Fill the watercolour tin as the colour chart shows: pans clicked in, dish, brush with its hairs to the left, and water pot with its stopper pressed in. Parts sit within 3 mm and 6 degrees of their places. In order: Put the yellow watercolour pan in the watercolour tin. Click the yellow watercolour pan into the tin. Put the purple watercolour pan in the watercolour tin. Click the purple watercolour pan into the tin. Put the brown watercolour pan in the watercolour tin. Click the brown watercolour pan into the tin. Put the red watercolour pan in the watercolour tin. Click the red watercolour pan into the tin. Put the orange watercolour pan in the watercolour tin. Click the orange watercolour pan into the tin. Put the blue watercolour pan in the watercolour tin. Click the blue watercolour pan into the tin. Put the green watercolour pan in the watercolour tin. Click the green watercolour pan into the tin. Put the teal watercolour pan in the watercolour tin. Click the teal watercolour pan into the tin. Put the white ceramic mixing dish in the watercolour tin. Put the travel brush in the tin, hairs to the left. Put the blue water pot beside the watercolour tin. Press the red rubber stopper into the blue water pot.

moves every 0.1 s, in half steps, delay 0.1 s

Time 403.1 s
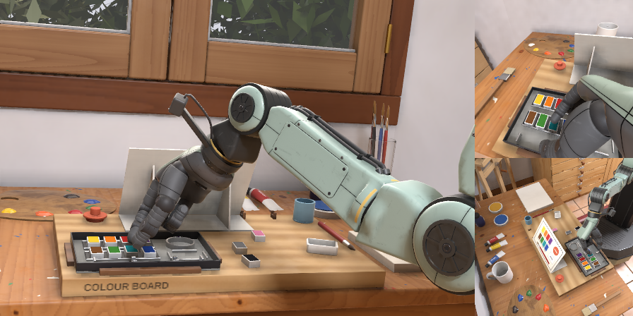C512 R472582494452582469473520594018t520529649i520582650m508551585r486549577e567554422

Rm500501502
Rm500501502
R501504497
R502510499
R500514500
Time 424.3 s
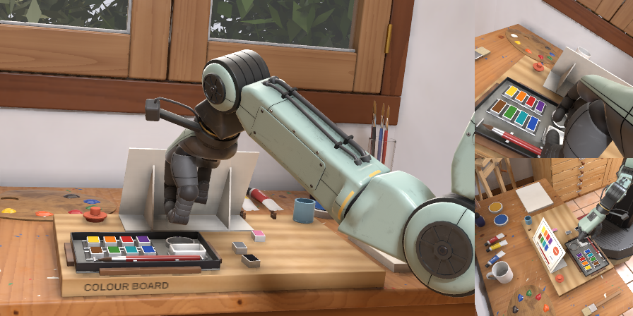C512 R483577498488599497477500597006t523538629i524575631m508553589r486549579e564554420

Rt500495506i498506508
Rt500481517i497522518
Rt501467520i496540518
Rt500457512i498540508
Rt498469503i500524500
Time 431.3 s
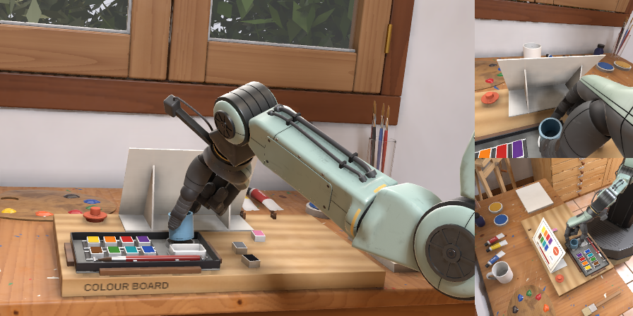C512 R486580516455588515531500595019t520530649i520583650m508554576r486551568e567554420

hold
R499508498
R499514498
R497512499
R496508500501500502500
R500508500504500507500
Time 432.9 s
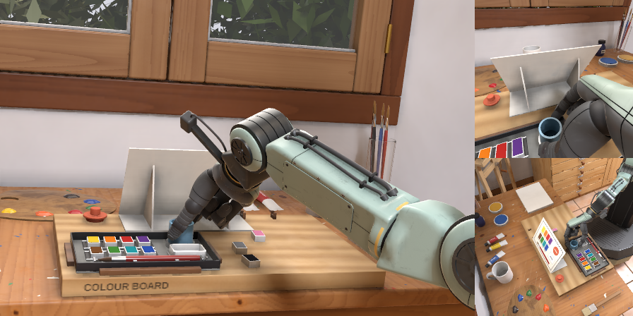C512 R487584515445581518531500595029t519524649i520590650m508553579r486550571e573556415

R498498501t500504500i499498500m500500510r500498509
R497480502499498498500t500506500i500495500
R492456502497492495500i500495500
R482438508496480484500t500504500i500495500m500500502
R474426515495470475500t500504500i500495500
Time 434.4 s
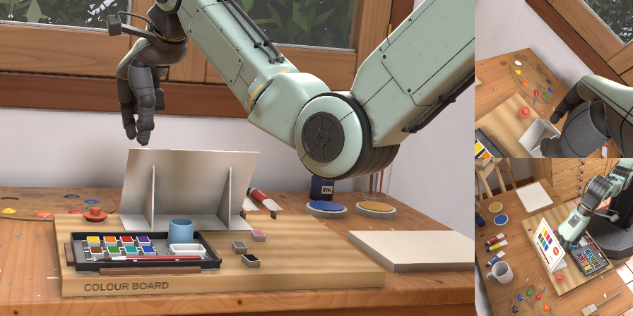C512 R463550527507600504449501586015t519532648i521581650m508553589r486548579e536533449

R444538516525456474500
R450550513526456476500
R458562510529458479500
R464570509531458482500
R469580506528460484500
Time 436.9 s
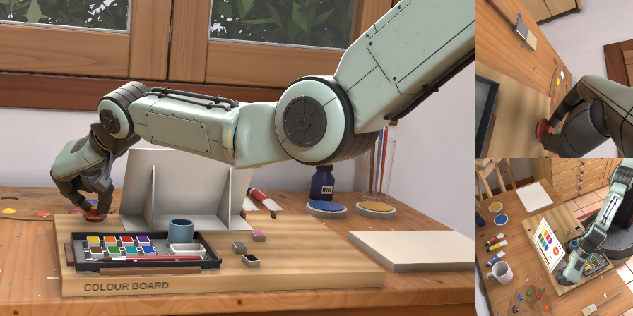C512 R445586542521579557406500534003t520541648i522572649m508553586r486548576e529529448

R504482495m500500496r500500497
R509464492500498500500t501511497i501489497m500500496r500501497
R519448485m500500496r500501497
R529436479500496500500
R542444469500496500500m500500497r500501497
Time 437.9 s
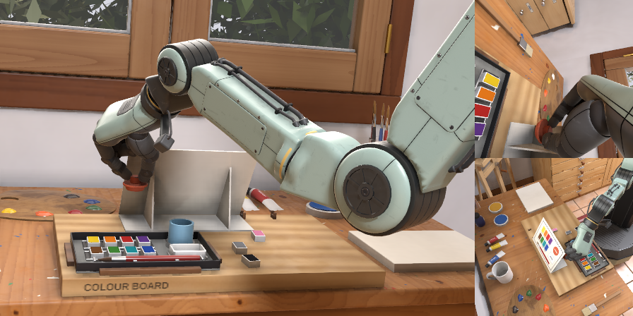C512 R466567527515579559404499527003t520541648i521572650m508554576r486551568e547544436

R576512447499496498500
R561520458499498498500
R547528466499498498500
R531530478
R518528487
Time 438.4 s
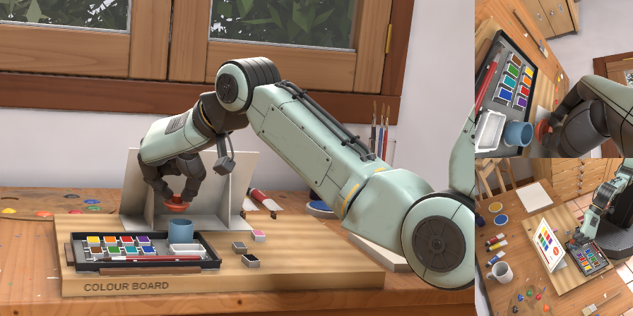C512 R484572515513579560403499523003t520541648i521572650m508554576r486551568e564553423

R509516495
hold
hold
hold
R500506500
R500512500
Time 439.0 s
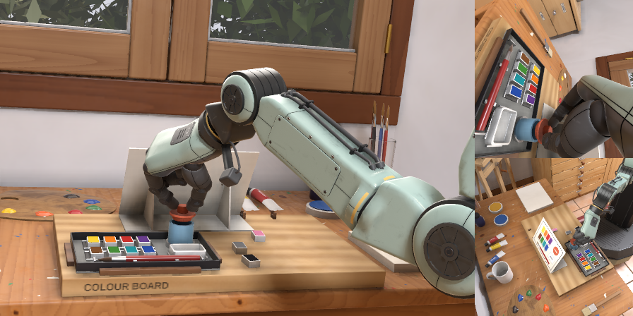C512 R485574515513579559403499523003t520541648i521572650m508554576r486551568e567554421

R500514500502500499500
R499514498
R499514498
R500516500
R500518500
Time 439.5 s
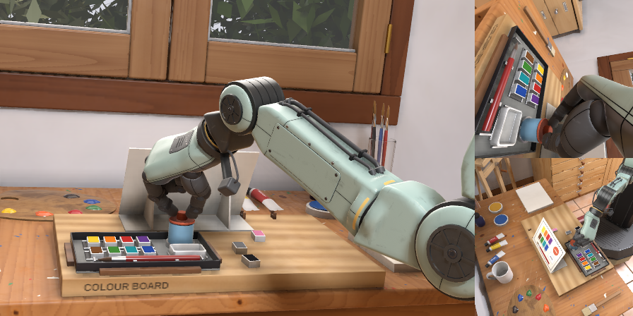C512 R485577515514579560403499523003t519541648i521572650m508554576r486551568e567554420

R501522497
R502528499
R502532499
R502532499
hold
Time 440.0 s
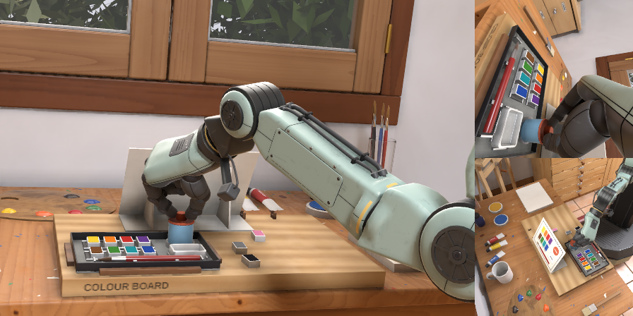C512 R485578515513578561403498523003t518541648i521572650m508554576r486551568e568554419

hold
R502524499t501506499i501495499
R502516499t500501500i500500501
R501512502t500499500i500501500
R500510500
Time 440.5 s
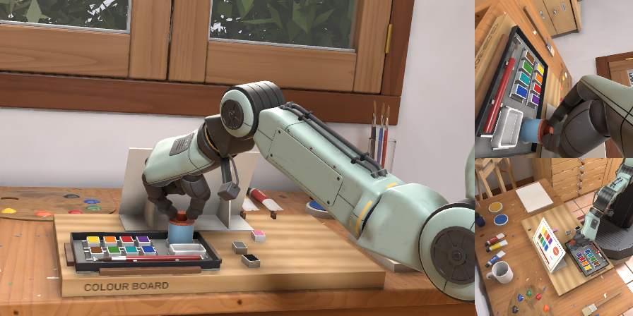C512 R485578515513578561403498523005t518539648i521572650m508554575r486551568e568554419

R502508499t500499499i500501499
R502502499t500502500i500499500
R502482496t501498500i500502500
R502456492t500494500i499507500m500500502r500499502
R507436475t501489500i498512499m500499506r500499506
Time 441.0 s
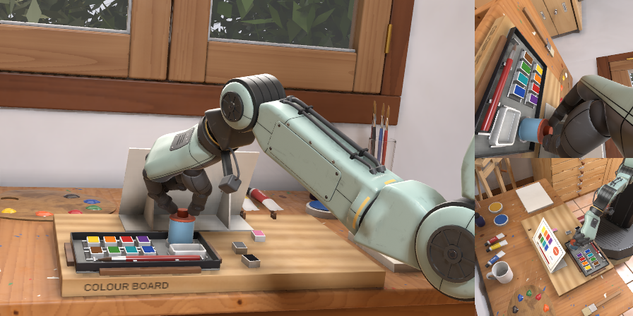C512 R486574514514579560403500523007t518538648i521574650m508554575r486551568e567554420

R513432458t501488500i499512500m500499509r500499506
R515440450t501488500i499511500m500499505r500499507
R514454453499500498500t501489500i500510500m500500503r500499506
R511468459t501491500i500509500m500500506r500499505
R508480470
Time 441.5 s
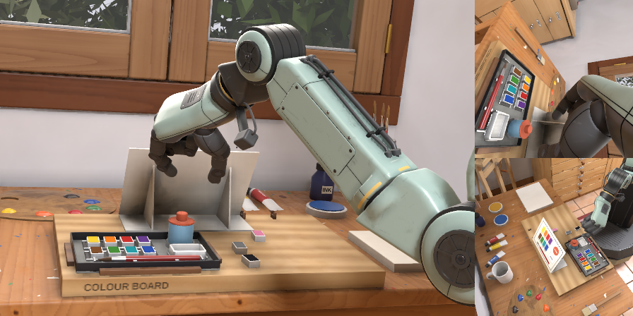C512 R489558503513579560403499522032t519521648i520592650m508553584r487548578e568555418

R505490485
hold
hold
hold
hold
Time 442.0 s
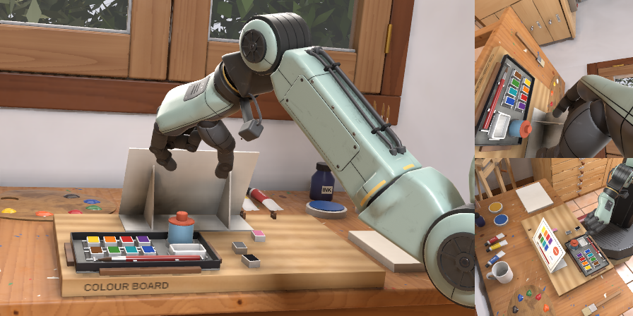C512 R490556500514579560403500523038t520517648i520596650m508553589r487548579e569555417

hold
hold
hold
hold
hold
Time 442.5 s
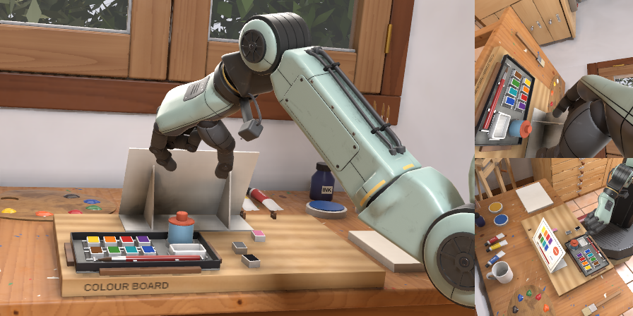C512 R490556500514579560403500523038t520517648i520596650m508553589r487548579e568555417

done
